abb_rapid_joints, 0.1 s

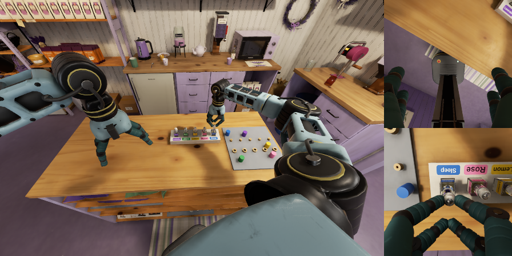R joints 58 66 -64 81 -101 85 133, 488 -436 116, 0 0 -100, 51 86 0, 10, tips 19 -11 131, 19 15 131, -19 6 130, -19 -6 130. L joints 104 18 -86 96 -76 97 -10, 409 8 313, 0 0 -100, 0 -100 0, 112, tips 19 66 131, 19 -66 131, -19 -66 131, -19 66 131. Torso joints 834. Head -33 47. Camera 112 -37 637, 57 -37 -73, -54 -84 0
T_ROB_R: MoveAbsJ [58.4,66.4,-63.8,80.8,-101.4,84.9,133.0], vmax, fine, tool0;
T_ROB_R: g_MoveTo 10.2;
T_ROB_R: Set_thumb [18.6,-11.0,130.9];
T_ROB_R: Set_index [18.6,15.4,131.1];
T_ROB_R: Set_middle [-18.6,6.1,130.4];
T_ROB_R: Set_ring [-18.6,-6.1,130.4];
T_ROB_L: MoveAbsJ [103.8,17.9,-86.1,96.2,-76.0,96.8,-10.4], vmax, fine, tool0;
T_ROB_L: g_MoveTo 111.7;
T_ROB_L: Set_thumb [18.6,66.1,131.0];
T_ROB_L: Set_index [18.6,-66.1,131.0];
T_ROB_L: Set_middle [-18.6,-66.1,131.0];
T_ROB_L: Set_ring [-18.6,66.1,131.0];
Set_torso [834.0];
Set_head [-32.9,47.1];

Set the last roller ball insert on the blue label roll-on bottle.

T_ROB_R: MoveAbsJ [56.7,66.3,-64.2,79.9,-101.3,82.4,131.7], vmax, fine, tool0;
T_ROB_R: g_MoveTo 0.0;
T_ROB_R: Set_thumb [18.6,-5.9,128.6];
T_ROB_R: Set_index [18.6,6.6,128.2];
T_ROB_R: Set_middle [-18.6,0.2,127.4];
T_ROB_R: Set_ring [-18.6,-0.3,127.4];
